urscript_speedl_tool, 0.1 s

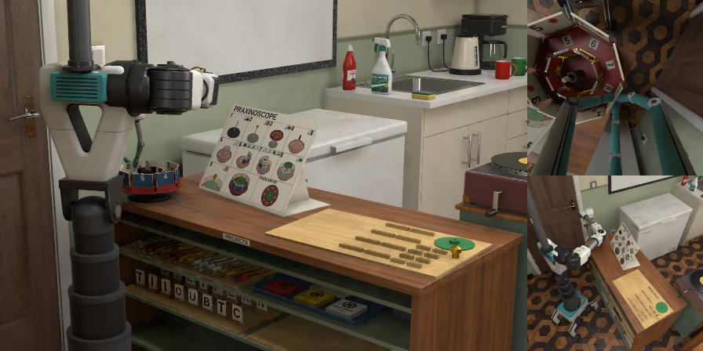R -421 630 2634, 0 100 0, -63 0 77, 0, tips 0 -7 199, 4 3 199, -5 4 199. Base. Camera 1543, 0 25 97, 100 0 0

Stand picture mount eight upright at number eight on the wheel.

speedl(in_tool([0.000, 0.000, 0.000, 0.00, 0.00, 0.00]), a=5)
rq_move(252)
set_thumb([0.000, -0.037, 0.018])
set_index([0.036, 0.021, 0.019])
set_middle([-0.035, 0.022, 0.015])
set_base([0.000, 0.000, 0.00])
